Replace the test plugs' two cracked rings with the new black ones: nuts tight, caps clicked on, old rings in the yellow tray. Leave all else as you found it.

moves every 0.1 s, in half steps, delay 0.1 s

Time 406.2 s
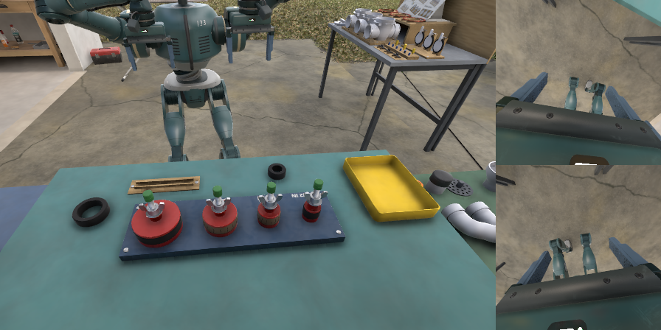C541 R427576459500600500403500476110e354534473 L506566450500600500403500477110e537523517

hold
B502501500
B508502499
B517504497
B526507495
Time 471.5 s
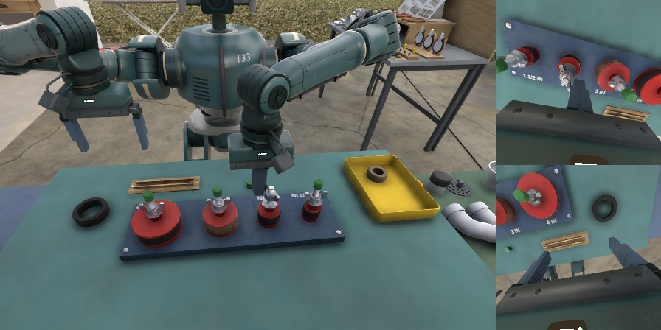C541 R436580353500600500401500490110e373543389 L510594338500600500401500488000e568534384

L562502502500488500500e542498523
L558502472502488500500e521504510
L534502448502488500500
L506502438500488498500
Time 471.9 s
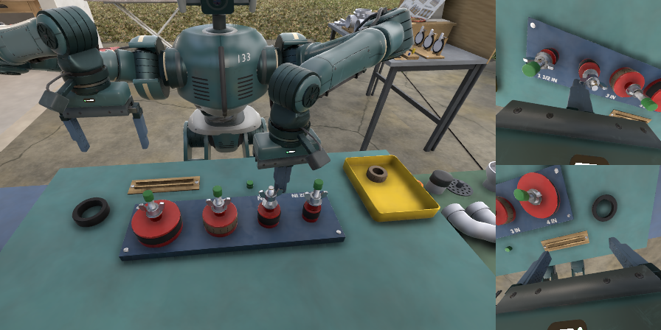C541 R436580353500600500401500490110e373543389 L522595336499600500402499478000e576534389

L474502446500488498500
L448502466500490500500
L438502497498490500500
L444502526498488500500
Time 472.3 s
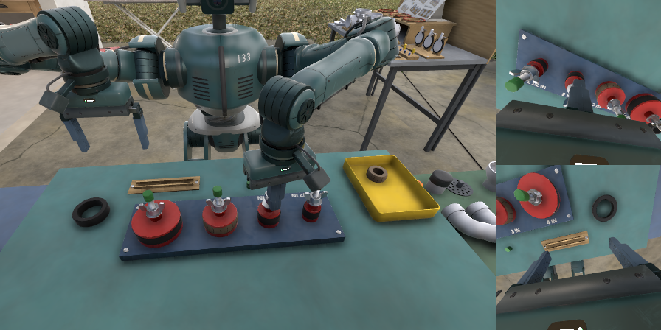C541 R436580353500600500401500490110e373543389 L515595327500600501405500470000e567536383

L466500550500488500500e503478512
L494500562500490500500e526474524
L526500556500490500500
L552502536500488502500
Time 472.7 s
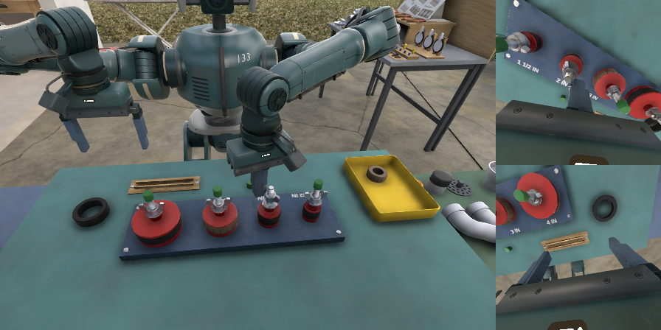C541 R436580353500600500401500490110e373543389 L510595338501600500407500462000e567532385

L562502504502488500500
L558502474502488500500
L534502450502488500500
L509502436500488498500
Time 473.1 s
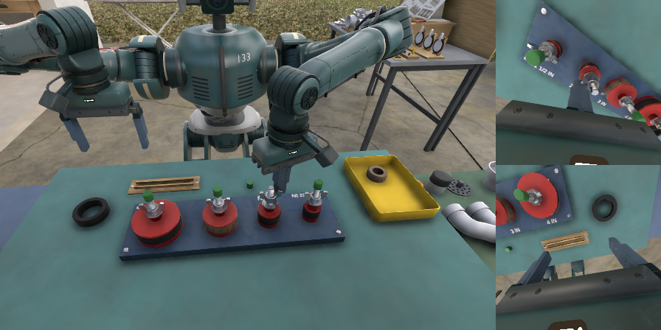C541 R436580353500600500401500490110e373543389 L522596337499600500411499454000e576533389

L476502444500488498500
L448502464500488500500e442502474
L438502495498490500500
L442502524498490500500
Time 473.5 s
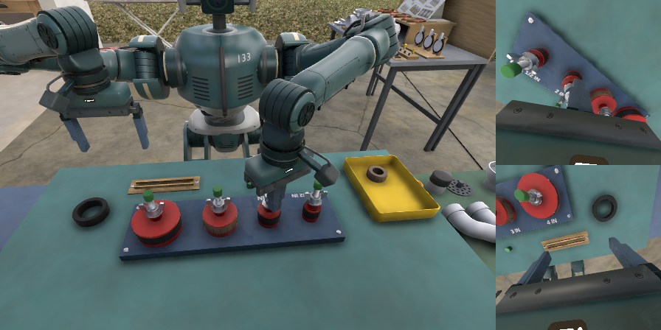C541 R436580353500600500401500490110e373543389 L516596327500600501416500446000e567535383

L464500550500488500500
L491500564500488500500
L524500556500490500500
L551500538500490500500
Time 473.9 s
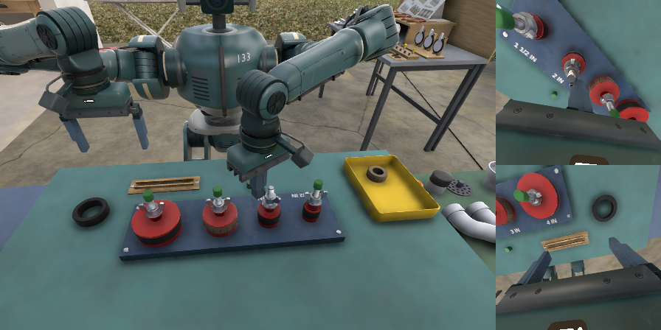C541 R436580353500600500401500490110e373543389 L510596338501600500420500439000e566532385

L562502506502488500500e544496525
L560502476502488500500
L538502449500488500500
L511502437500488500500
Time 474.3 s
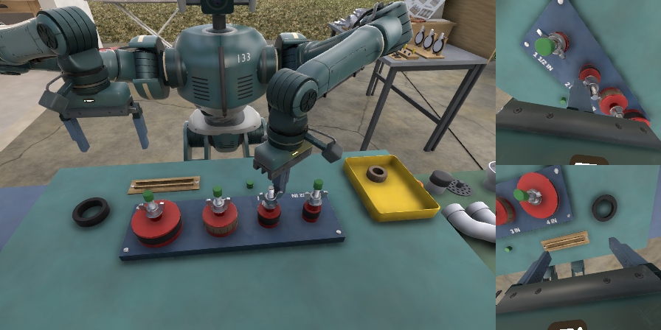C541 R436580353500600500401500490110e373543389 L522597337500600500426500433000e575531389

L476502444500488498500
L451502462500488498500
L438502493498488500500
L442502524498490500500
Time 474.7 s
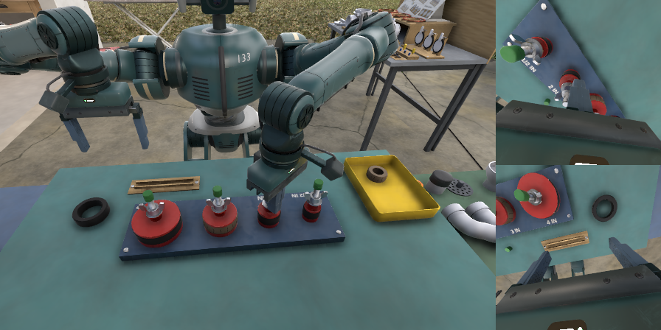C541 R436580353500600500401500490110e373543389 L516597327500600501433501426000e566534383

L464500548498490500500e499476514
L490500561500488502500e522470524
L524500556500488502500
L551502540502490500500
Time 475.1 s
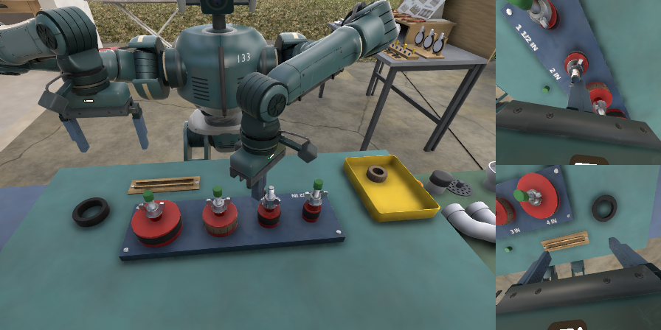C541 R436580353500600500401500490110e373543389 L510597337500600500439500421000e565530385

R500500500 L562502508502488500500
L558500476500488500500
L538502451500488498500
L513502437500488498500
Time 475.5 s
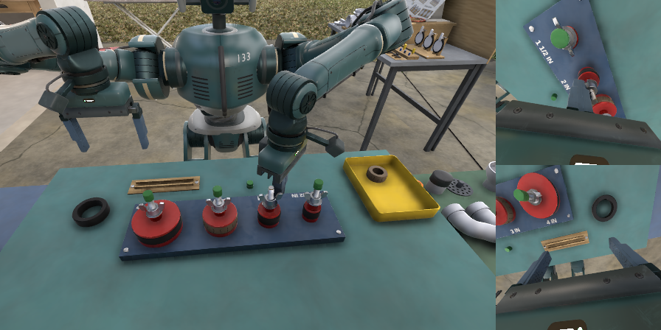C541 R436580353500600500401500490110e373543389 L522597337500600500446500416000e574530390

L476504444500490500500
L451502460500488500500
L440502492498488500500e449496484
L440500524498490500500e468484500
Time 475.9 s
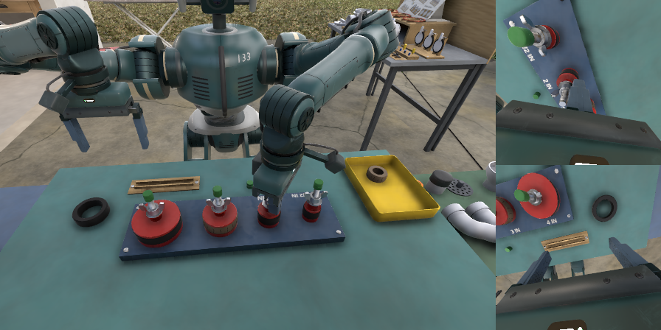C541 R436580353500600500401500490110e373543389 L516598327500600501454501411000e566534384

L462500549500490500500e497478512
L490500561500488500500e522474522
L524502556500488502500e544478529
L541502541500490502500
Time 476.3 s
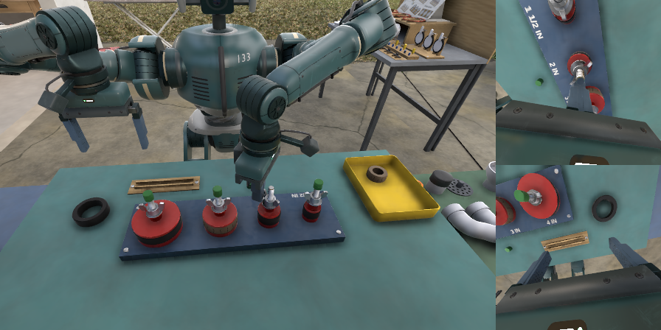C541 R436580353500600500401500490110e373543389 L510598337500600500461500408000e564529386

L519500517502494500500
L484500497
L467500480
L474500472500500500540
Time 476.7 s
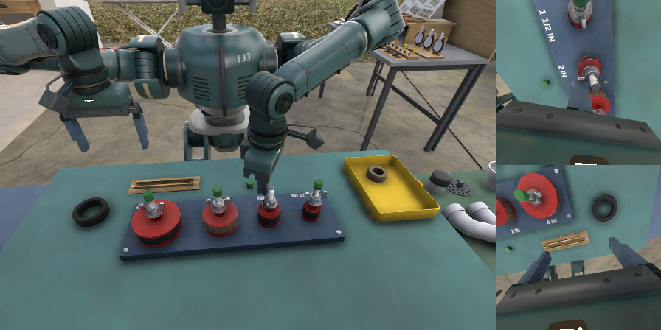C541 R436580353500600500401500490110e373543389 L512598340500600500465500406000e568528388

L485500481500500500540
L494500494500500500540
L500500500498500500540
L502500500498500500540
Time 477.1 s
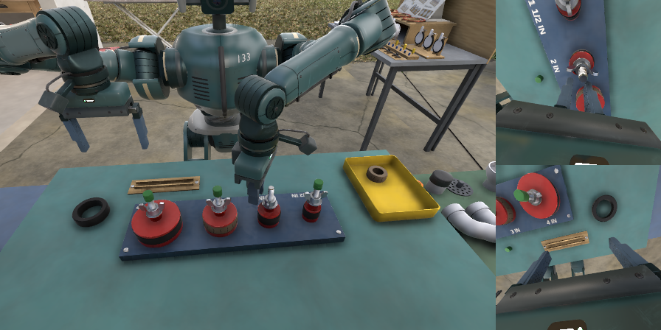C541 R436580353500600500401500490110e373543389 L509598336500600500465500406026e564529386

L500500500500500500533
hold
hold
hold
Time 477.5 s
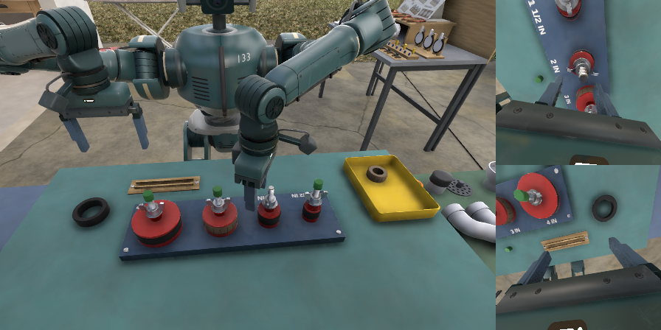C541 R436580353500600500401500490110e373543389 L509598336500600500465500406062e564529386

hold
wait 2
L519500493500496500500
L533502488500490500500
L535502487500488500500
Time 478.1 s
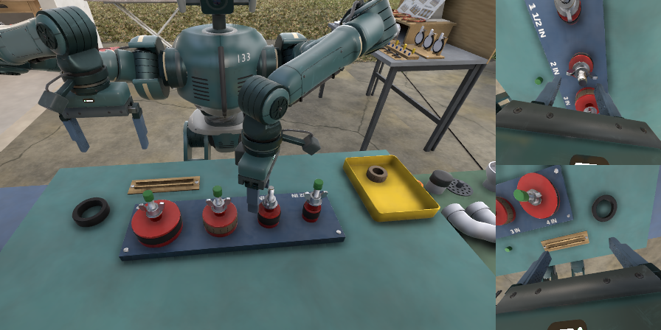C541 R436580353500600500401500490110e373543389 L511598335500600500467500406063e565529386

L527502490500490500500
L514500495
hold
hold
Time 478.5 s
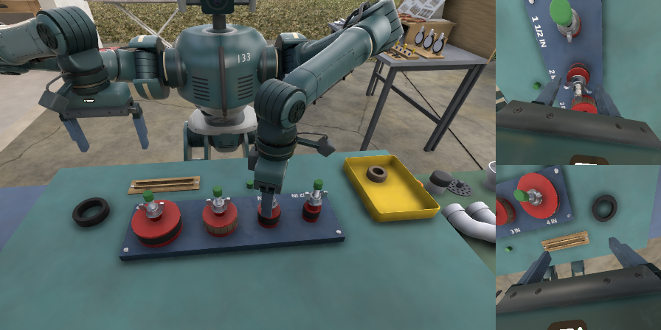C541 R436580353500600500401500490110e373543389 L516599334500600500473500404063e568530387

L500500500500500500460
L500500500500500500460
L500500500500500500460
L500500500500500500460
L500500500500500500490
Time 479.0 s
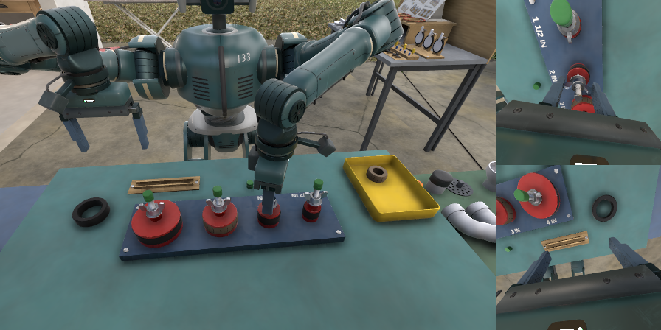C541 R436580353500600500401500490110e373543389 L516599334500600500473500404049e568530387

L500500500500500500490
L500500500500506500490
L500500500500538500500
L500502500500570500500e506510496
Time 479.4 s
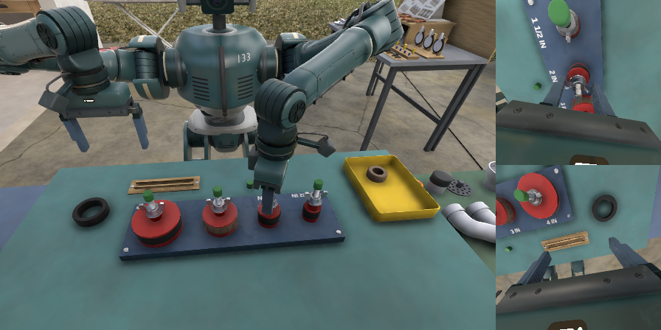C541 R436580353500600500401500490110e373543389 L516599334500600500467500405048e568530387

L500502500500584500500
L500502500500586500500
L500500500500578500500
L500500500500568500500
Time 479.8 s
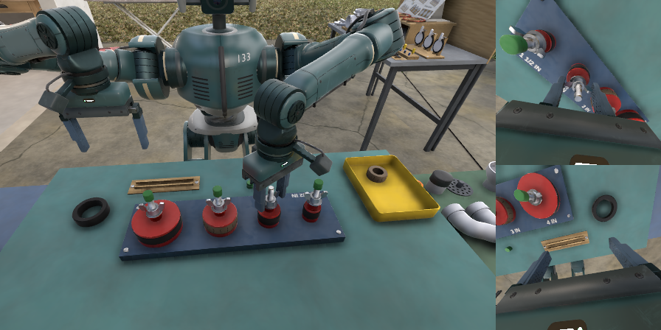C541 R436580353500600500401500490110e373543389 L516599334500600500418500442048e569533385

L500500500500562500500e504508498
L500500500500560500500
L500500500500560500500
L500500500500556500500
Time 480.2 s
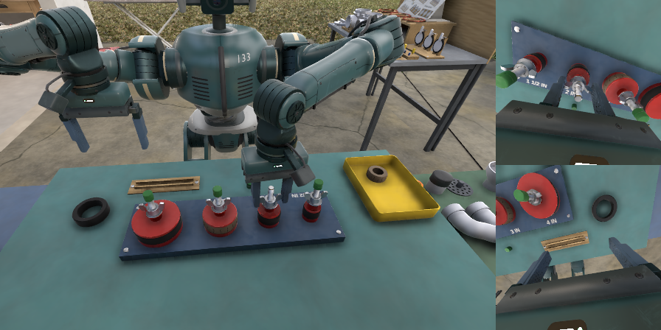C541 R436580353500600500401500490110e373543389 L516599334500600500401500486048e571536385

L502500500500538500500
hold
L502500502
hold
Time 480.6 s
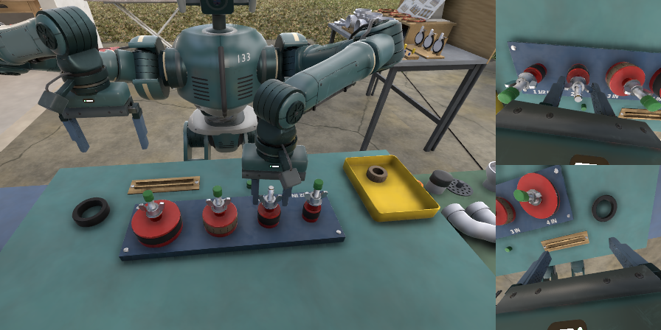C541 R436580353500600500401500490110e373543389 L516599333500600500400500506048e571538384

hold
L502500502500504500515
hold
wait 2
L498486504
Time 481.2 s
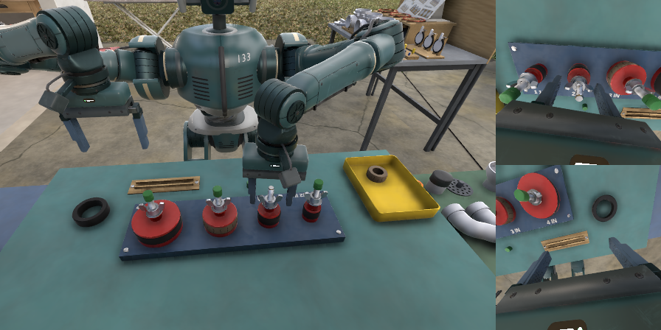C541 R436580353500600500401500490110e373543389 L516599334500600500400500508063e572538384

L495458510500498500500
L490450531500494500500e503466518
L479466565500488500500e510464525
L472490588502484500472e516470527
